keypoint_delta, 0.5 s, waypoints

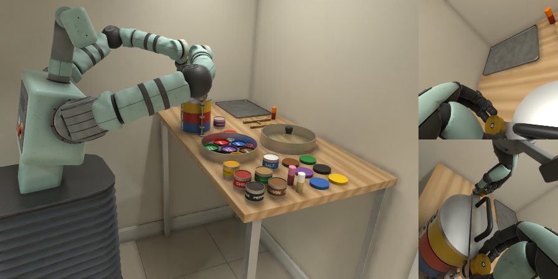R -17 334 1250, 2 100 -1, 20 0 98, 24, tips 13 20 104, 20 57 106, 5 57 105. L -74 333 1396, -1 100 0, -38 0 -93, 24, tips 13 -22 104, 20 -58 105, 5 -58 105. Base. Camera 503, 1 38 92, 100 -3 0

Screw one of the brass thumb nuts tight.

R500500500492500523507500475t502520493i498490496m499490496 L500501499497500526503499477t501480494i499510498m500510497 B500500500
